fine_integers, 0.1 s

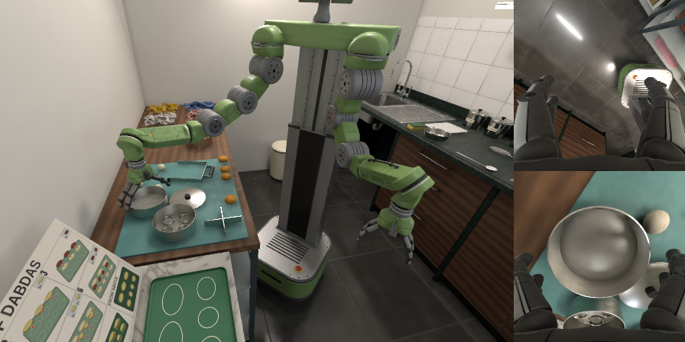R 628 -396 60, -1 0 -100, -100 -3 1, 126, tips 18 -95 131, 18 96 132, -18 97 132, -18 -94 133. L 343 453 83, 0 0 -100, 0 -100 0, 126, tips 18 74 147, 18 -74 147, -18 -74 147, -18 74 147. Base. Camera 1035 411 708, -70 -47 -54, -57 82 3
62822,-39626,6014,22458,-21890,-104,12610,1829,-9528,13137,1842,9637,13234,-1842,9734,13211,-1842,-9447,13331,34320,45332,8308,-31415,5,33,12610,1842,7400,14657,1842,-7408,14653,-1842,-7408,14653,-1842,7408,14653,0,0,0

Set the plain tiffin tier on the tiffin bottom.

62843,-39647,4834,22466,-21907,-31,12610,1829,-9299,13362,1842,9180,13523,-1842,9302,13460,-1842,-9106,13557,34310,45344,8305,-31406,5,32,12610,1842,7402,14656,1842,-7410,14652,-1842,-7410,14652,-1842,7410,14652,8,11,4
